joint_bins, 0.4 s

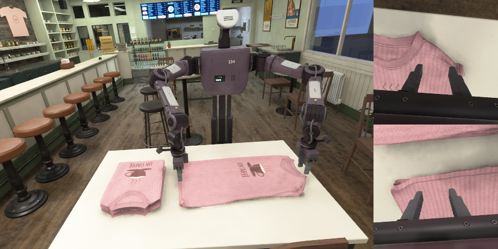R joints 90 30 -124 64 -59 14 35, 582 -265 97, 0 0 -100, -100 -6 0, 47. L joints 79 45 -102 69 -69 -1 28, 547 331 97, 0 0 -100, 100 6 0, 47. Torso joints 832. Base. Camera 1413 -145 752, -91 -8 -42, -5 100 -7

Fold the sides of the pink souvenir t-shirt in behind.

124 124 128 121 130 129 126 109 125 125 127 123 131 129 126 109 128 128 128 128
